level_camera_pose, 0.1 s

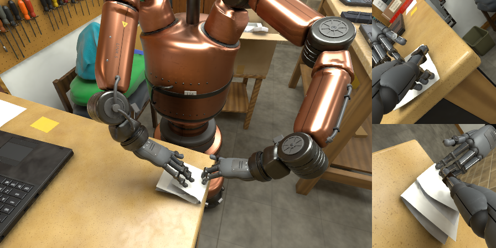R -62 490 336, -7 100 0, 96 7 -28, 23, tips 47 87 62, 21 116 86, 4 129 85, -14 118 86. L 110 510 323, -10 99 10, 97 12 -22, 0, tips 46 -87 63, 18 -88 104, 3 -91 104, -11 -90 102. Camera 1416, 1 69 72, 100 -2 0
R484623334493600500596507472023t500500500i500500500m500500500r500500500 L527627331490599510597512478000t500500500i500500500m500500500r500500500

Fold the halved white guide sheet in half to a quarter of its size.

R487624329493600502596507472022t499500501i501499501 L527628331492599511597510478000i500500499m500501500r500501500
